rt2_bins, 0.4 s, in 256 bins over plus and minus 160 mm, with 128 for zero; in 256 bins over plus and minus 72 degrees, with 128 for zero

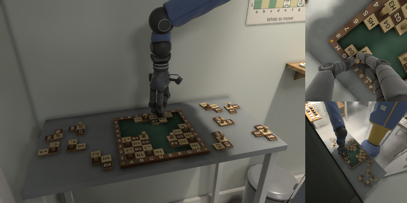R 792 -194 42, 0 0 -100, -49 87 0, 2, tips 0 -14 177, 15 10 178, -15 10 178. Camera 96 300 514, 75 -49 -45, -56 -83 -2

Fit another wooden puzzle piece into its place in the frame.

0 129 129 124 128 128 128 255 128 128 128 128 128 128 128 128 128
